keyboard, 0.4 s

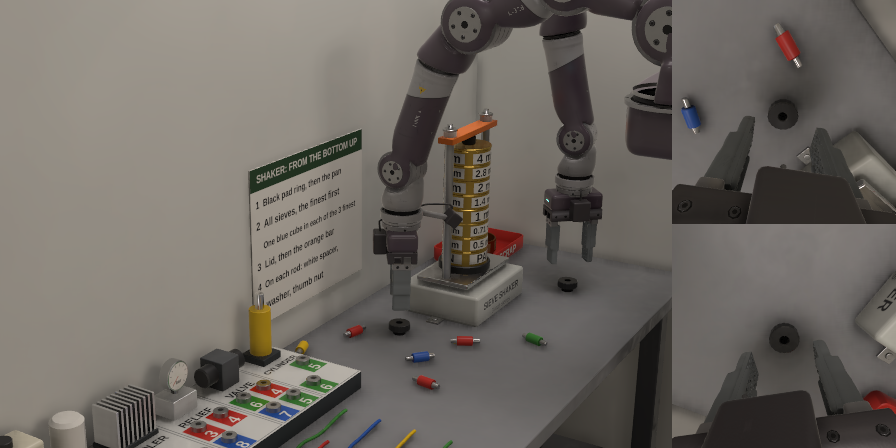R 425 706 1934, 0 100 0, -99 0 -16, 56. L 103 707 1744, -1 100 1, -1 -1 100, 56. Base. Camera 776, 0 32 95, 100 1 0

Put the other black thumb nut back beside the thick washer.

R> f29 s1 L> f30 w1
